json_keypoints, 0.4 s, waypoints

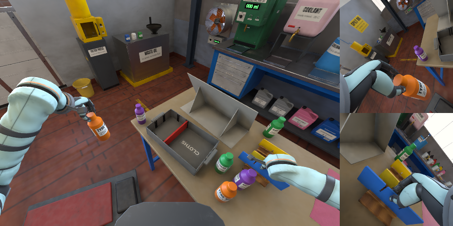R 310 -415 919, 0 0 -100, 64 -77 0, 0, tips 13 33 103, 18 43 105, 2 44 104. L 420 309 1132, 0 0 -100, -100 -9 0, 20, tips 13 -23 104, 19 -58 106, 3 -54 104. Base. Head 0 45. Camera 85 0 1503, 69 0 -72, 0 -100 0
{"right": {"points": [310.3, -414.8, 1038.5, 303.9, -407.2, 918.5, 316.8, -422.6, 918.6], "thumb": [12.7, 33.0, 103.3], "index": [17.8, 42.9, 105.2], "middle": [1.6, 43.6, 104.3]}, "left": {"points": [420.5, 308.9, 1252.2, 400.3, 307.4, 1132.2, 440.6, 311.2, 1132.1], "thumb": [12.9, -23.4, 104.3], "index": [18.8, -58.5, 105.5], "middle": [3.3, -54.5, 104.4]}, "base": [0.0, 0.0, 0.000], "head": [0.001, 0.785]}

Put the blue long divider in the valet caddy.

{"right": {"points": [309.8, -415.1, 1064.2, 303.2, -407.5, 944.2, 316.1, -422.9, 944.2], "thumb": [18.4, 65.3, 83.5], "index": [15.8, 19.0, 91.3], "middle": [4.6, 32.0, 97.6]}, "left": {"points": [420.3, 309.1, 1253.0, 407.5, 308.2, 1133.0, 432.9, 310.6, 1133.0], "thumb": [14.9, -44.4, 97.3], "index": [16.8, -39.5, 99.5], "middle": [4.3, -50.5, 103.4]}, "base": [0.1, 0.0, 0.000]}
